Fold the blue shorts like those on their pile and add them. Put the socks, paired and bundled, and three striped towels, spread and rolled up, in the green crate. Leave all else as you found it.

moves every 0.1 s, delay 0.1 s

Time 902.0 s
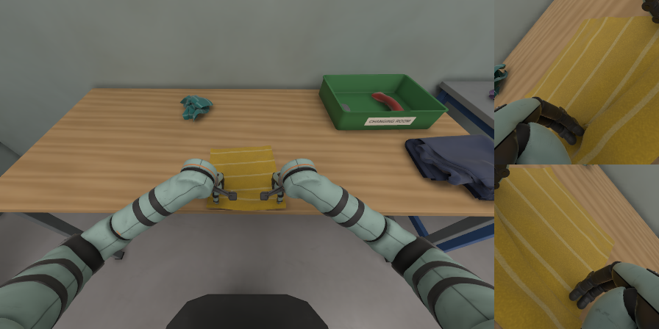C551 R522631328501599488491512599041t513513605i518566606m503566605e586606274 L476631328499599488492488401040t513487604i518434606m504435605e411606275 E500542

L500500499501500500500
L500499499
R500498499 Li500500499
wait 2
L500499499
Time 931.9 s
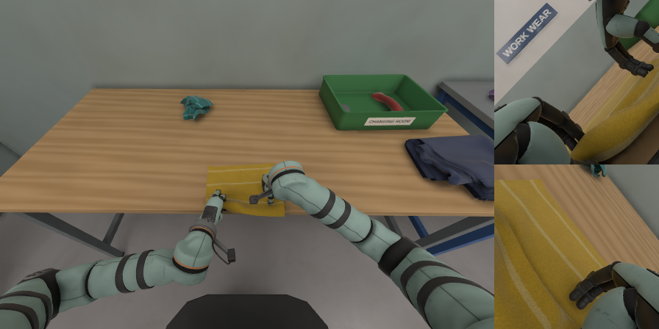C551 R515631327502599488486512598041t513513605i518566605m504566606e580608275 L479630318508584554489555417017t513476605i518447606m503446605e400609259 E500542

L500501497t500495500i500506500m500505500
L500500497t500494500i500506500m500505500
L499500497t500494500i500507500m500505500
Lt500493499i500507499m500505500
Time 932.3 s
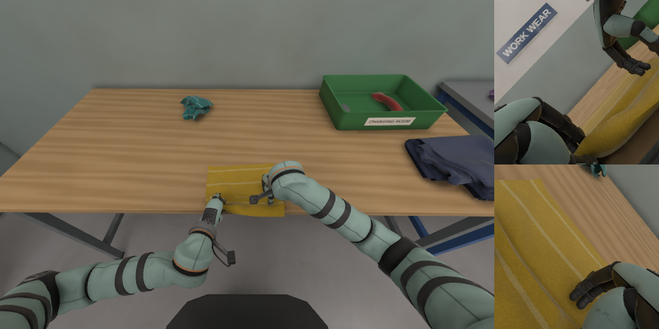C551 R515631327502599488486512598041t513513605i518566605m504566606e580608275 L479630317508584554489555417009t513473605i518452606m503450605e400610258 E500542

Lt500492499i500508498m500506500
Lt500492499i500507498m500506500
Lt500497499i500503499m500506499
Lm500507499
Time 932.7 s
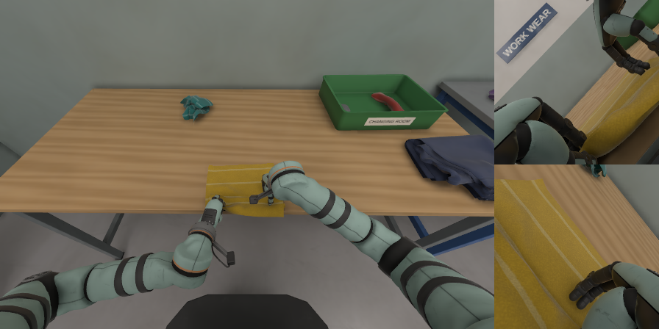C551 R515631327502599488486512598041t513513605i518566605m504566606e580608275 L479631317508584554489555417003t513471606i519456606m503455607e399610258 E500542

Lt500488497i499507498m500504498
Lt501481494i498510496m501505497
Lt502476492i498512495m501506496
hold
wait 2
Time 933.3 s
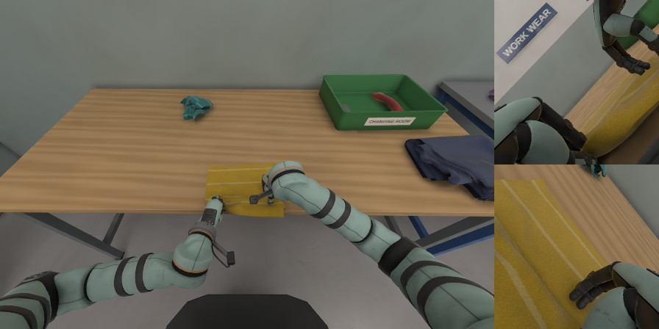C551 R515631327502599488486512598041t513513605i518566605m504566606e580608275 L479631317508584554489555417001t513471606i518457606m503457606e399610258 E500542

R500495500t500498500i500502500m500502500
R499491501501500500500t500496500i500504500m500504500
R498486501503500500500
R498483501504500500500
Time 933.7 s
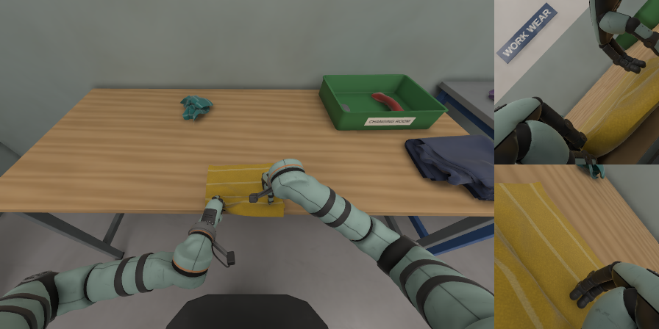C551 R515629328502599489486511598045t513511605i518568605m504568606e580608276 L479631317508584554489555417001t513471606i518457606m503457606e399610258 E500542

R499484499507500501500t500499500
R499488495510500502500
R500492489512500502500 L501498499
R501495483513500502500
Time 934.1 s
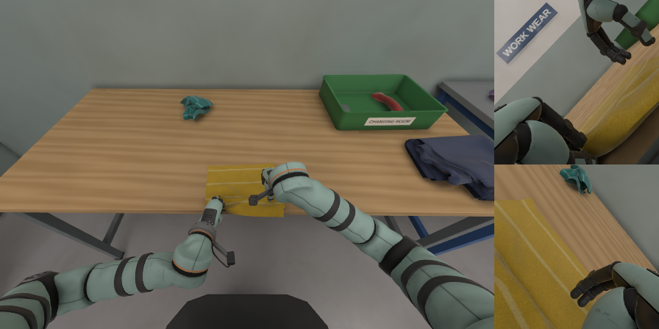C551 R514623327500600501486499599048t513509605i518569605m504569606e580608276 L479631317508584554489555417001t513471606i518457606m503457606e399610258 E500542

R501497481513500501500
R500498481512500501500
R500498480511500502500
R501499481512500502500
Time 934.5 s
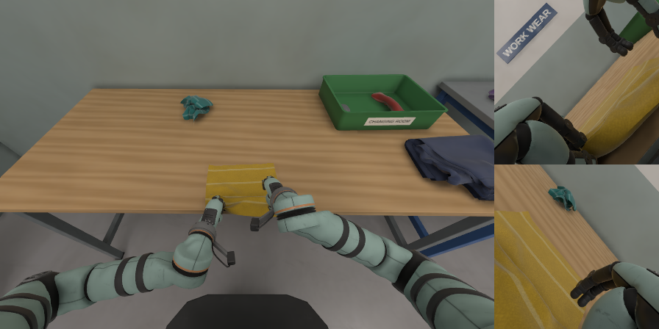C551 R514622320498598521486479597048t513509605i518569605m504569606e585611269 L479630317508584554489555417001t513471606i518457606m503457606e400610258 E500542

R501501484513500502500e514500488
R501503486514500502500e514498490
R500508489513500502500e513498491
R500514493511500502500e511498492
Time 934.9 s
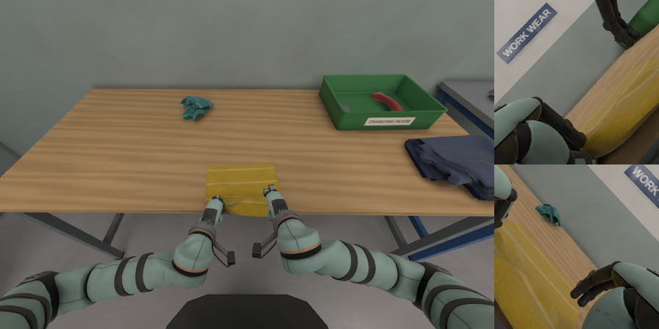C551 R514623314495592540487460591048t513509605i518569605m504569606e590612263 L479630317508584554489555417001t513471606i518457606m503457606e399610258 E500542

R501516495509500501500e509498494
R501516496508500501500
R500512497506500501500
R500508498
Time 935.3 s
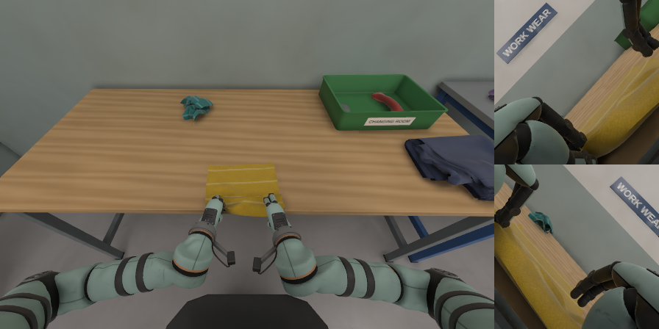C551 R515630313493585552488448584048t513509605i518569605m504569606e594611259 L479631317508584554489555417001t513471606i518457606m503457606e399610258 E500542

R500504499501500500500
R500500499501500500500
hold
hold
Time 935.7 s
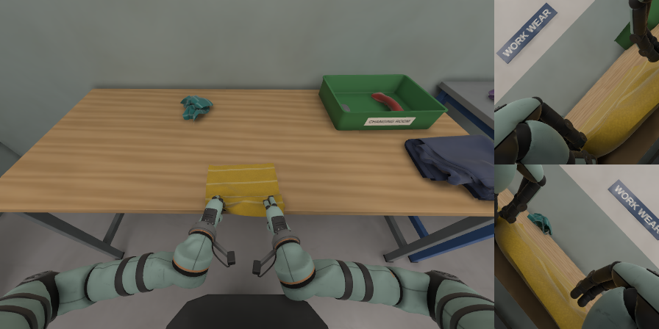C551 R514632312493584554488446583048t513509605i518569605m504569606e595611258 L479630317508584554489555417001t513471606i518457606m503457606e400610258 E500542

R500499503
R501499506
R501498507
R500498507
